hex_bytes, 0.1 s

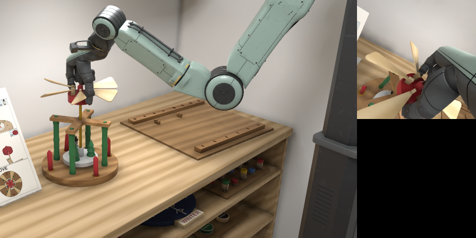R -250 483 1388, 1 100 2, -62 -2 78, 50, tips 19 9 149, 19 104 150, 8 52 89, -13 48 79. Base. Camera 726, 3 36 93, 100 -7 0

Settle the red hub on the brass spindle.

8008008008008008009B98018118008007F0800800800800800800800800800800
